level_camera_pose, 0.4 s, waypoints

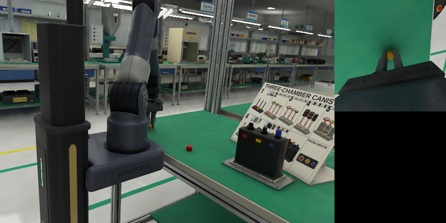R -55 394 1223, 0 100 0, -77 0 -64, 19. Base. Camera 413, 2 25 97, 100 -7 0
R486598556500600500423500436019 B500500500

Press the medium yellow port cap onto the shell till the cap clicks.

R491586551500600500423500436010
